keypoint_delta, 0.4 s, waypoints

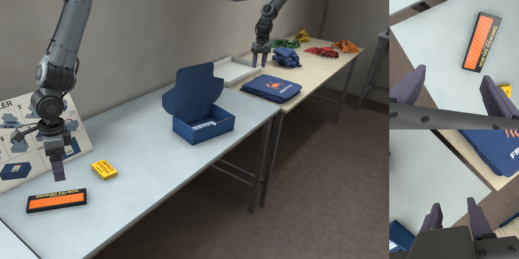R 383 596 1745, 0 100 0, 97 0 26, 44. L -371 612 789, -1 100 0, -35 0 94, 90. Base. Camera 818, 3 51 86, 100 -5 0

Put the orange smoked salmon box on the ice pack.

R500500500 L500500501500501499500500499 B535504453
